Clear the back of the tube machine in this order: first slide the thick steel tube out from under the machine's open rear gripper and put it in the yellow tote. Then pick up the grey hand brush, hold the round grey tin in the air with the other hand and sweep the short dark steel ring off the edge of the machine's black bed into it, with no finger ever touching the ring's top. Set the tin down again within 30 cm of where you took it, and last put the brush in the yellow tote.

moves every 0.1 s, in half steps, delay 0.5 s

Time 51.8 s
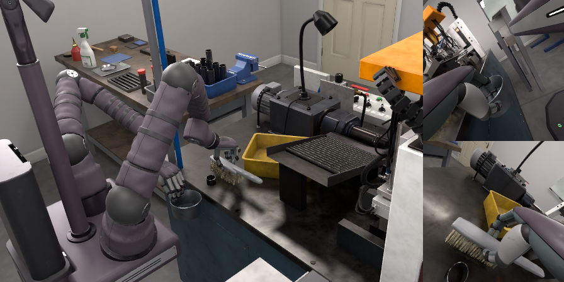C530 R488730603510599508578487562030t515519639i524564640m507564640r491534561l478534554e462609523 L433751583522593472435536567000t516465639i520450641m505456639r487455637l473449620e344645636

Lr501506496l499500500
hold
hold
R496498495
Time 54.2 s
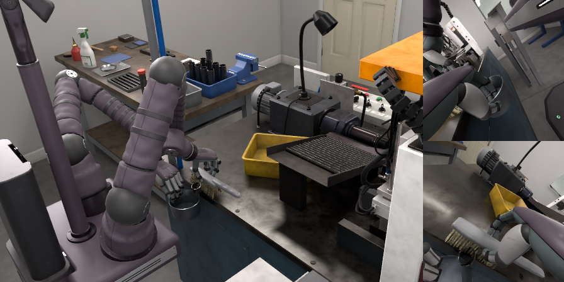C530 R468731587509599507578489561030t515519640i524564640m507564640r491537558l477535552e455603520 L433753586522594474436534569000t516465639i520450641m504456639r487455636l473449620e344645636

hold
R504486500 L500486496
R510472503 L502474492
R515450510503498499500t504531491 L504452484500502500500
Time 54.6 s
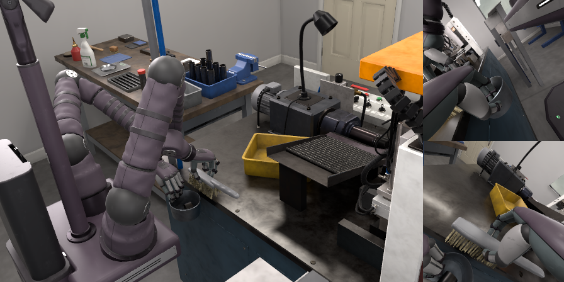C530 R467731586509599507578489561030t515519640i524564640m507564640r491537558l477535552e455602519 L433753586522594474436534569000t516465639i520450641m504456639r487455636l473449620e344645636

R518432517505494498500 L509436475500506500500
R516424525511486497500 L518426462501514498500
R514424533515478497500 L529424452501522498500r501506496l501500500
R513430539521470495500 L540428449498522499500
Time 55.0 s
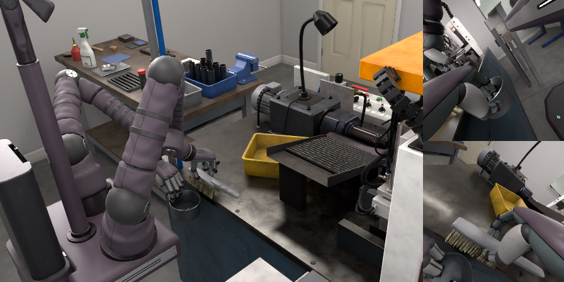C530 R467730587509599507578489561030t515519640i524564640m507564640r491537558l477535552e455602519 L433752586522594474436534569000t516465639i520450641m504456639r488455636l472449620e344645636

R515436543521466495500 L550436454498516499500
R526446544519464494500 L560448465498502499500
R541456545515464494500 L566460475500488500500
R560466544510464494500 L574472486500474500500
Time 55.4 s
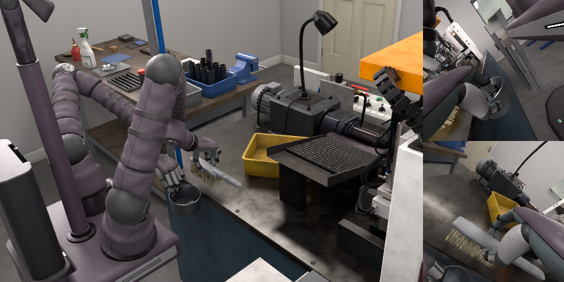C530 R470719591509599512574485566030t516519640i524564640m507564640r491537558l477535552e455597510 L435740580521594473441534573000t516465639i520450641m504456639r488455636l472449620e346636633

R579476543503464495500 L581482494500464500500
R595486543498466495500 L585488499498456499500
R607492542494466494500 L586490501498452499500
R615494545492468493500 L585492503498452499500
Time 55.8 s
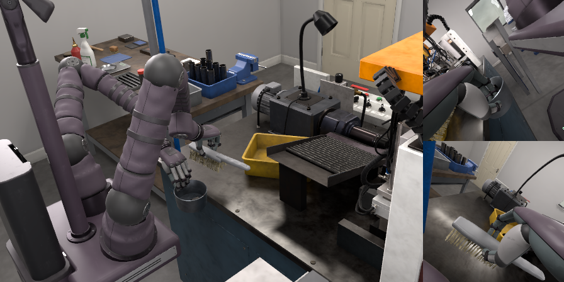C530 R475709600508597525559475577030t517519640i524564640m507564640r491537558l477535552e456596504 L445731574519594472444534575000t516465639i520450641m504456639r487455636l473449620e355631632

R616492546490466492500 L586490501500452500500
R617492544489466492500 L586492501500452500500
R618494542489466492500 L584492500500452500500
R621496541489468492500 L576498494501458498500
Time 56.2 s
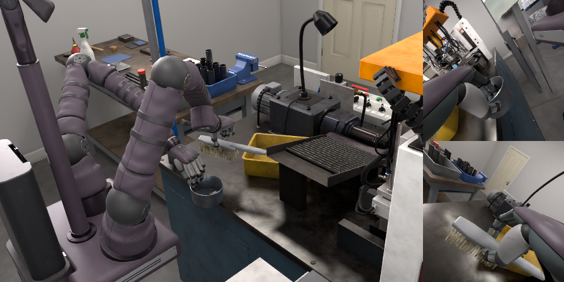C530 R489707608506597526541474587030t517519640i524564640m507564640r491537558l477535552e459598507 L459729574525594476428534560000t516465639i520450641m504456639r487455636l473449620e364628630

R620498543489468492500e552586572 L564504487501466498500
R619498545489468492500e558600568 L547514476501478498500e567514491
R614498542490468492500t501531491e563612564 L532522470500486500500e558524498
R594496533492474493500e560606549 L518526467e548532504
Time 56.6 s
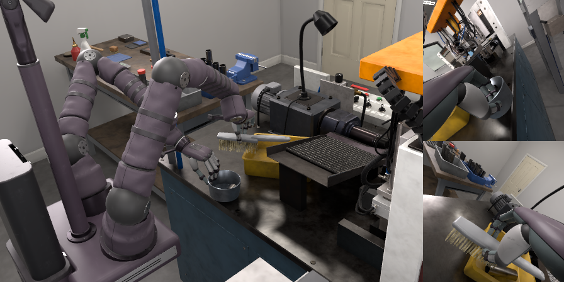C530 R509707616505598520522479595030t517519640i524564640m507564640r491537558l477535552e459605521 L474728575529594483414534538000t516465639i520450641m504456639r487455636l473449620e376624627

R569496524494482494500 L512526470e537534507
R538494514497490496500 L504520480e523528508
L501514489503500499500t496480492i499514493m500504498r501505497e515520506
R504494500 Lt498493498i500505498m500501499r500502499
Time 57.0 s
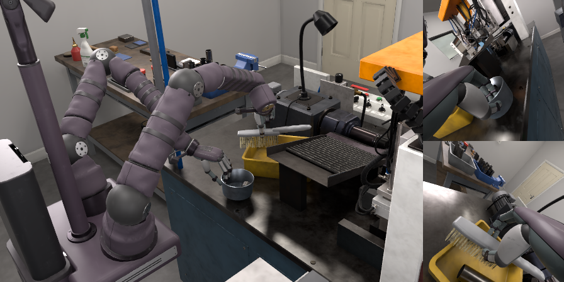C530 R527707622506599515505485599030t517519640i524564640m507564640r491537558l477535552e465616530 L483729573532594488409534524000t516465639i520450641m504456639r487455636l473449620e385624624

Lt500501500i500499500m500499500r500499500l500499500
Lt500503500i500497500m500497500r500497500l500497500
L499498497t499504500i500495500m500495500r500495500
Lt498516500i500485499m500482501r499484500l499484501
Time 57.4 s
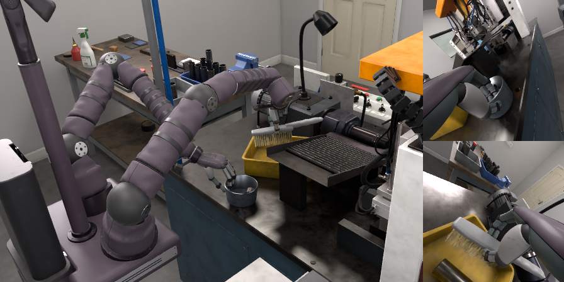C530 R539707626506599511494489599030t516519640i524564640m507564640r491537558l477535552e474632537 L486734569532594489408534522000t516465639i520450641m504456639r487455636l473449620e392629625

Lm500485501r501488499l500486501
Lt499510500i500491500m500487501r501490499l500489500
Lm500495501r501493500l500496500
hold
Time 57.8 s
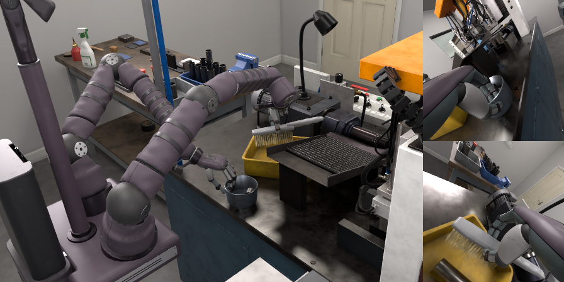C530 R539707626507599512494489599030t516519640i524564640m507564640r491537558l477535552e474632537 L486735569532594490408533522002t517468640i520448641m504453639r487453636l473447620e393630625

Li501501500
hold
hold
hold
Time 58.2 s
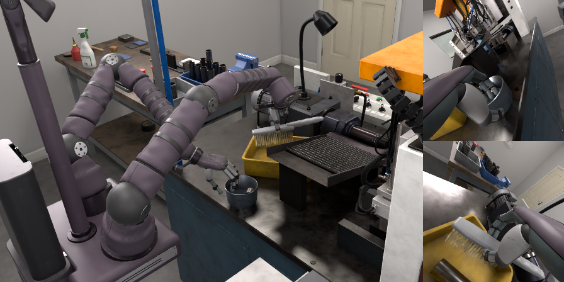C530 R539707626507599512494489599030t516519640i524564640m507564640r491537558l477535552e474632537 L486735568532594489409534523033t515482640i520434641m504435640r488437635l473432620e393630625

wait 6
R496496498
hold
hold
hold
R498506499 L498490499
R498520499 L498480499
R498540499 L497464496
R497556496 L497452494
R497564496 L493436485
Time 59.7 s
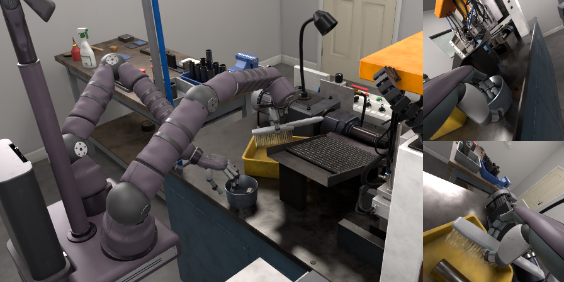C530 R539707627507599512494489599030t516519640i524564640m507564640r491537558l477535552e474632537 L486735569532594489409534522033t515482640i521435641m504435640r488434636l473431621e393630625

R497564496 L486424472
R498558499 L478416456
R499550497499498497500 L476414453
R498540499 L479428454
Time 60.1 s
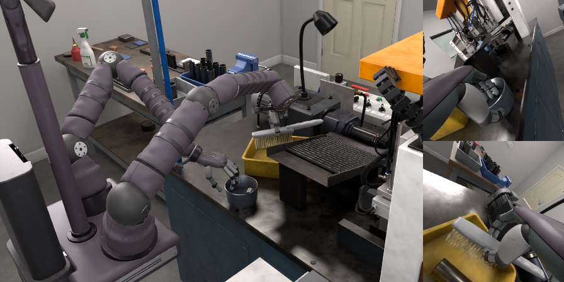C530 R539711627507599512494489599030t516519640i524564640m507564640r491537558l477535552e474633538 L485731568532594489409534522033t515482640i521435641m504435640r488434636l473431621e392627624

R496532498 L483444465
R498524499500500500500 L490468481
R499518497t502524494i498488496m499488495 L494484490
Rt501508499i499496499m500496499
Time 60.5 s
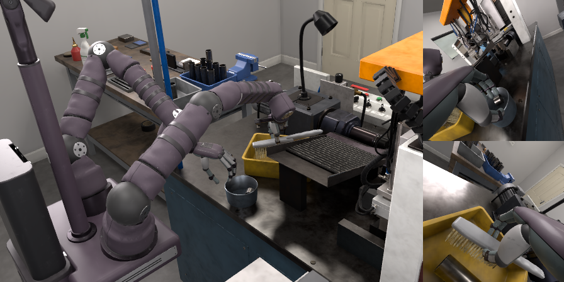C530 R539724627507599512493489599030t516519640i524564640m507564640r491537558l477535552e477639539 L483717563532594490409534522033t515482640i521435641m504435640r488434636l473431621e386612614

Rt500499500i500501500m500501500
R498498499t500497500i500503500m500503500
Rt500496500i500505500m500505500
Rt499488500i500513500m500514500r500498505l501498505
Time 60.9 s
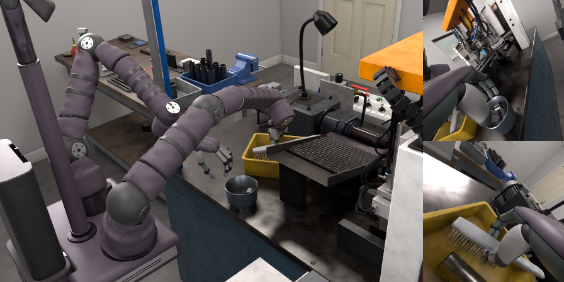C530 R539729627507599511493489599030t516519640i524564640m507564640r491537558l477535552e478641540 L481710559532594490409534522033t515482640i521435641m504435640r488434636l473431621e382605607

Rt499490500i500510500m500511500r500496508
Rt499494500m499506500r500496508l501498505
Rr500498506l500499506
Rt500501500r500499504l500499506
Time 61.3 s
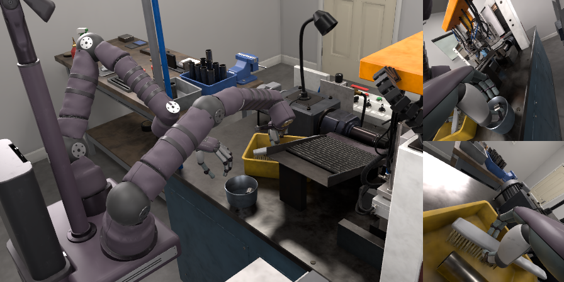C530 R539729627507599511493489599037t516515640i524567641m507567641r491537558l477535552e478642540 L481710558532594490409534522033t515482640i521435641m504435640r488434636l473431621e382605607

Rr500500503
hold
hold
R499490497
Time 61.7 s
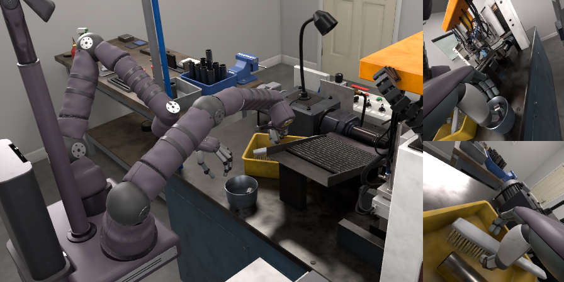C530 R539729627507599511493489599056t515506640i524577641m506577641r491532567l478533558e478642540 L481710559532594490409534522033t515482640i521435641m504435640r488434636l473431621e382605607

R499478497
R497462496
R497448496
R494434494
R490424492
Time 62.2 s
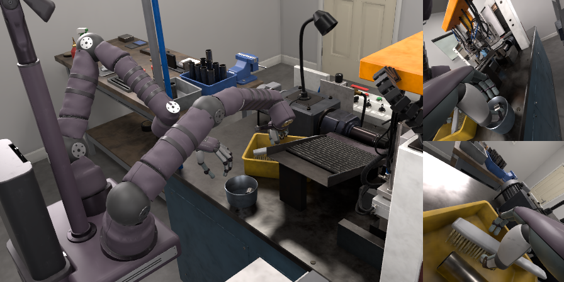C530 R539729627507599511493489599055t515506640i524577641m506577641r491532570l478532562e478642540 L481710559532594489409534522033t515482640i521435641m504435640r488434636l473431621e382605607

R481416485
R475406479e469436481
R469398474e462430477
R467398473
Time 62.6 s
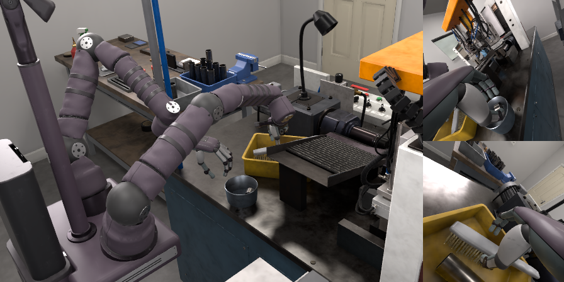C530 R539722626507599511493489599055t515506640i524577641m506577641r491532570l478532562e476638538 L481710559532594489409534522033t515482640i521435641m504435640r488434636l473431621e382605607

R470414476
R476436482
R486462488
hold
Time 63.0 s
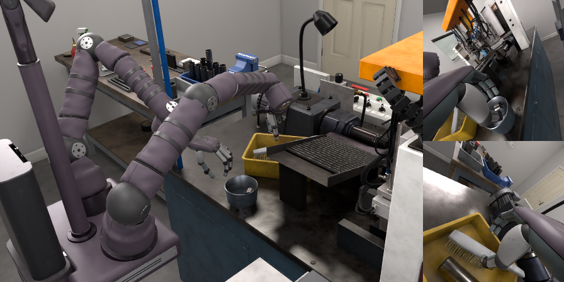C530 R535707624507599512493489599055t515507640i524577641m506577641r491532570l478532562e472627535 L481710558532594489409534523033t515482640i521435641m504435640r488434636l473431621e382605607

hold
hold
hold
hold
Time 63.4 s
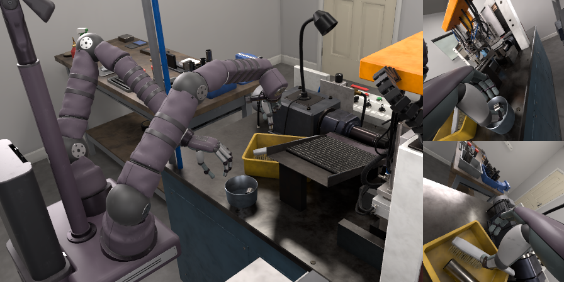C530 R531696621507599512493489599055t515507640i524577641m506577641r491532570l478532562e468619532 L481710558532594489409534522033t515482640i521435641m504435640r488434636l473431621e382605607

hold
hold
hold
hold
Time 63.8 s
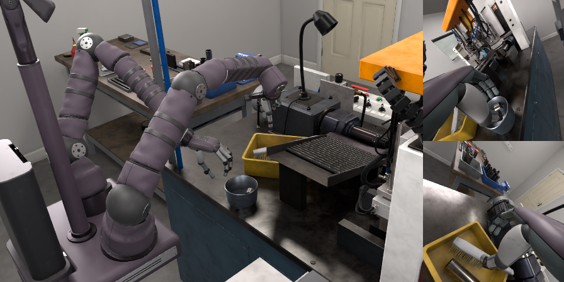C530 R531694620507599511493489599055t515507640i524577641m506577641r491532570l478532562e467618531 L481710558532594489409534522033t515482640i521435641m504435640r488434636l473431621e382605607

hold
hold
hold
hold
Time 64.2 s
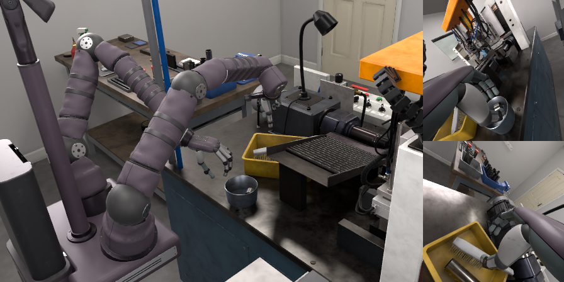C530 R531694620507599511493489599055t515507640i524577641m506577641r491532570l478532562e467618531 L481710558532594489409534522033t515482640i521435641m504435640r488434636l473431621e382605607

hold
hold
hold
hold
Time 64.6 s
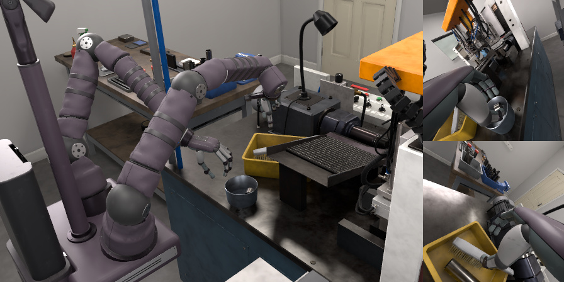C530 R531694620507599511493489599055t515507640i524577641m506577641r491532570l478532562e467618531 L481710558532594490409534522033t515482640i521435641m504435640r488434636l473431621e382605607

done
